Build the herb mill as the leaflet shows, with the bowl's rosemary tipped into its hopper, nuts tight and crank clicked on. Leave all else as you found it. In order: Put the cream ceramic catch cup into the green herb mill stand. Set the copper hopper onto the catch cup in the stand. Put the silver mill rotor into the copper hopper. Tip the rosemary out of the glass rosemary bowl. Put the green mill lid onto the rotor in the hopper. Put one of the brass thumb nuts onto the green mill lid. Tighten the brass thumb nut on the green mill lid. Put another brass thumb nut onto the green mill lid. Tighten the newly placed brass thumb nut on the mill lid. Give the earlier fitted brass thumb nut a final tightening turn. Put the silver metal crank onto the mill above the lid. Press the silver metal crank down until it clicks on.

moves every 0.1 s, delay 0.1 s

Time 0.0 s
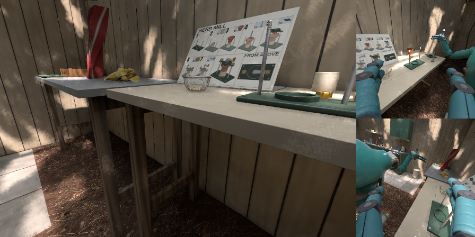C518 R569459272410512542538473589126t500425646i512574647m488574647e610512205 L454461332599511495495501400126t500575645i512426647m488426647e399520298 E546518

hold
R500498500 L500498500
R500492500e501491497 L500493500e505496505
R499485499e502482495 L499486499e509491508
R499479499501500499500e501476495 L500480499501500499500e508485509
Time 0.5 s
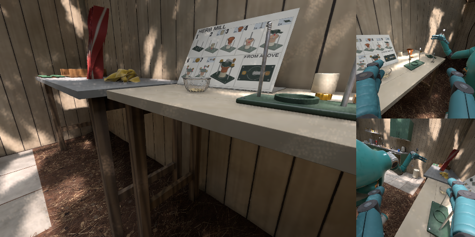C518 R569459272410512542538473589126t500425646i512574647m488574647e610511204 L453461331599511495495501400126t500575645i512426647m488426647e400521300 E546518

R500475499e502472497 L500475499e506480509
R500472500e501471498 L500473500e504477509
R500475500e499474498 L499476500e504478507
R499478500e498476497 L499479500e504481504
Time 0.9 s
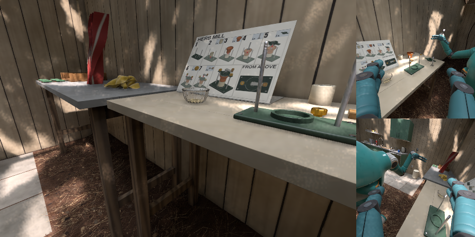C518 R568456271410512542537472588126t500425646i512574647m488574647e610508202 L452459330599510495495502400126t500575645i512426647m488426647e402521303 E546518

R499479500e497476496 L500480500e504481503
R499479499e496475496 L500479499e505480503
R500479499500500499500e495475496 L499479499e505480502
R500478500e495473496 L499478500501500499500e504480502
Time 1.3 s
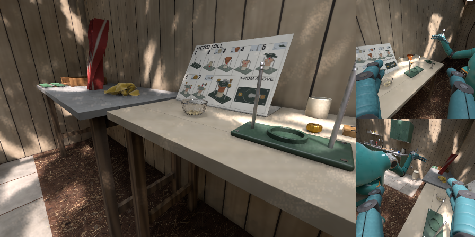C518 R566458270410513542537472588126t500425646i512574647m488574647e607508200 L451460329599510495495502400126t500575645i512426647m488426647e402523303 E546518

R500479500e494474495 L500480500e505480501
R499480500e493475494 L500481500500500500500e505480501
R500482500e491476494 L500481500e504480500
R501483501e490476494 L500482501e504480499
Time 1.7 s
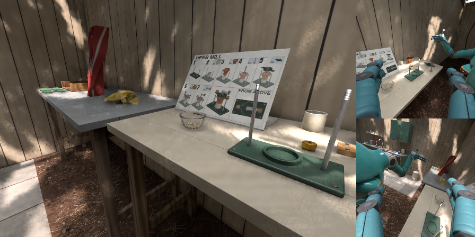C518 R565460269410513542537472588126t500425646i512574647m488574647e603508197 L450463328599509495495503400126t500575645i512426647m488426647e403526303 E546518

R502489502500500501500e488479493 L501488501499500501500e505483497
R502497502499500501500e489487494 L502495502498500502500e504489497
R502503502 L502500502
R501504502499500501500 L501502502
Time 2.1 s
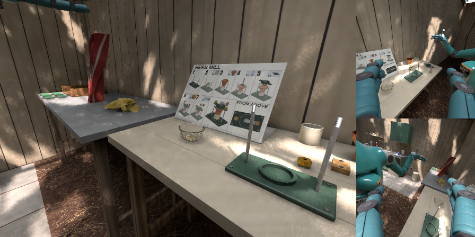C518 R566467269410512542537473589126t500425646i512574647m488574647e598511194 L450469328599511495495501400126t500575645i512426647m488426647e405530301 E546518

hold
L500497499
hold
E495500
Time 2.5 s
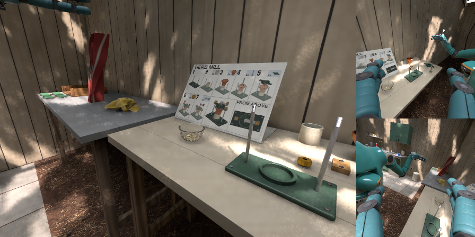C518 R566467269410512541537474589126t500425646i512574647m488574647e598511195 L450468328599511495495501400126t500575645i512426647m488426647e405530301 E546518

E475502
E444505
E410508
E383510
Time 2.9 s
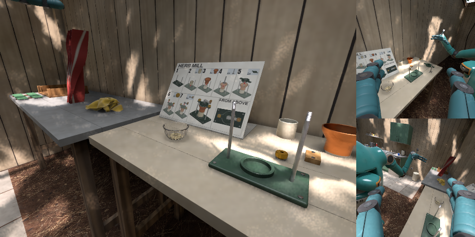C519 R556466281403512523520474594126t500425646i512574647m488574647e602511214 L431468317598511514514501401126t500575645i512426647m488426647e392529281 E534518

E368511
E368511
E382510
E411507
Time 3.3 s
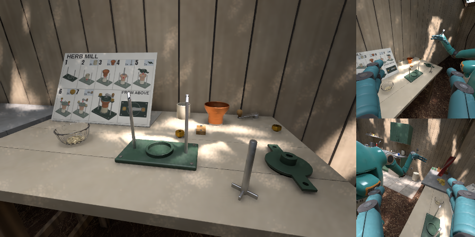C522 R518465302406512469467473590126t500425646i512574647m488574647e593509270 L394467266576511564564501424126t500575645i512426647m488426647e379528215 E502521

E448504
hold
hold
hold
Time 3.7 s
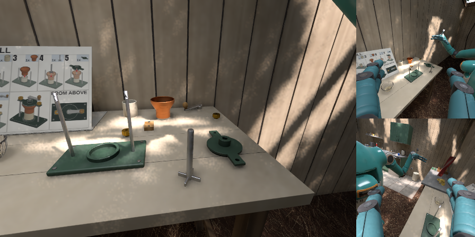C522 R504465303413512452451473583126t500425646i512574647m488574647e584509285 L388466246563511577577501436126t500575645i512426647m488426647e382528194 E492522

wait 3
B500500501
B503499508
B508498521
B514497536
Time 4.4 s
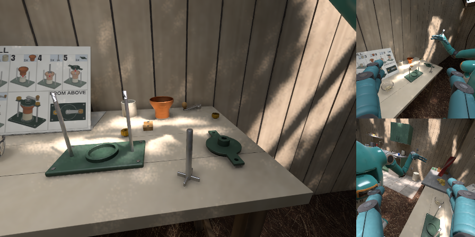C522 R504465303413512452451473583126t500425646i512574647m488574647e583509287 L388466246563511577577501436126t500575645i512426647m488426647e383528193 E492522

B519495549
B522495559
L500500500 B525494566
B527494571
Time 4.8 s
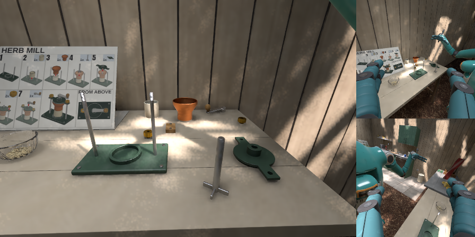C522 R504465303413512452451473583126t500425646i512574647m488574647e581509289 L388466246563511577577501437126t500575645i512426647m488426647e383528191 E492522

B528494573
B527495570
B525495566
B522495559
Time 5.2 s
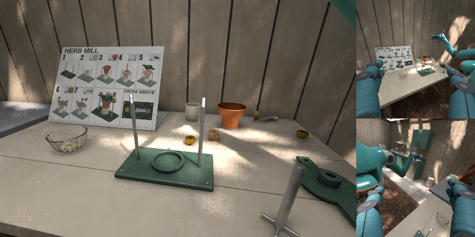C522 R504465303413512452451473583126t500425646i512574647m488574647e581509289 L388466246563511577577501437126t500575645i512426647m488426647e383528191 E492522

B518496549
B513497536
B509498523
B504499510
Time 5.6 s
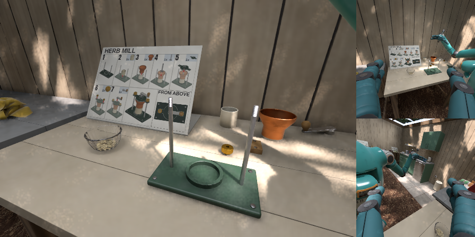C523 R504465303413512452451474583126t500425646i512574647m488574647e583509286 L388466246563511577577501437126t500575645i512426647m488426647e383528193 E492522

hold
hold
hold
hold
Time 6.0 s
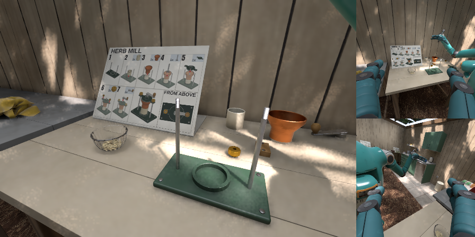C522 R504465303413512452451473583126t500425646i512574647m488574647e584509286 L388466246563511577577501436126t500575645i512426647m488426647e383528193 E492522

hold
E491500
E469501
E444503
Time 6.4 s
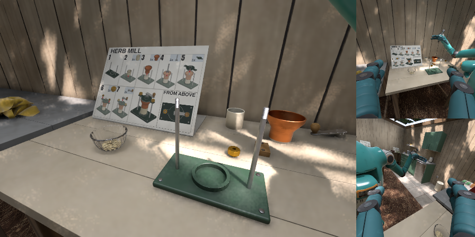C522 R503465303414512450449473582126t500425646i512574647m488574647e582509287 L388466244562511578578501438126t500575645i512426647m488426647e383528191 E491522

E430503
E439503
hold
hold
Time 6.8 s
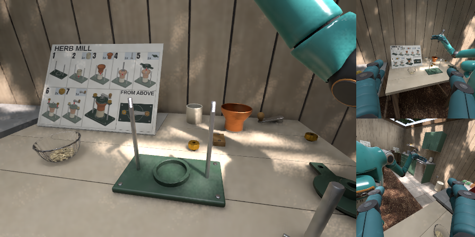C523 R482464301430512430430473566126t500425646i512574647m488574647e563509306 L387466213539511591592501461126t500575645i512426647m488426647e396527161 E476523

hold
hold
hold
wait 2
R502504506500501494500t500507500i500493500m500493500
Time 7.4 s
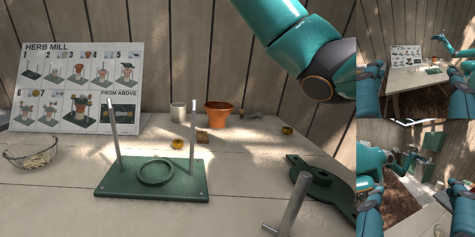C523 R480464301432512427427473563126t500425646i512574647m488574647e561509308 L387466209536511593593501464126t500575645i512426647m488426647e399527158 E474523

R504510515500502487500t500512500i500488500m500488500
R507517525500504482500t500511500i500489500m500489500
R510524534500506477500t500509499i500490499m500490499
R511527540500509474500t500507500i500489500m500489500
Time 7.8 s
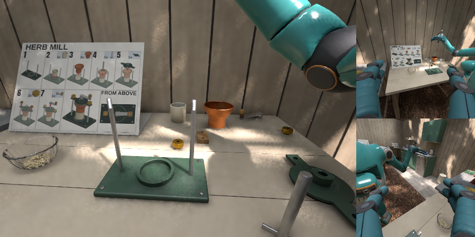C523 R482470309433526430426489567109t500436646i512562647m488562647e565501312 L387466209536511593593501464126t500575645i512426647m488426647e399527158 E474523

R512529543501511472500t500506500i500489500m500489500
R512530543501513471500t500506500i500489500m500489500
R512530543501516471500t500506500i500496500m500496500
R512530543502518472500t500507500i500496500m500496500e507469506
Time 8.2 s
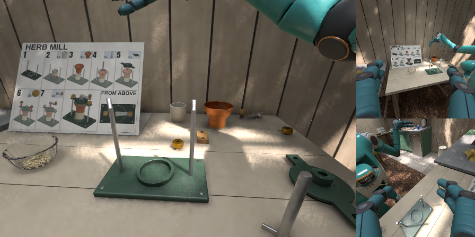C523 R488484327439553441441518578088t500444646i512550647m488550647e567489315 L387466209536511593593501464126t500575645i512426647m488426647e399527158 E474523

R511530542504519473500t500501500i500499500m500499500e504470505
R511530542505521474500t500506501i500491500m500491500e499477503
R511531542505522476500t500501500i500499500m500499500
R511531542506524478500t500503500i500498500m500498500
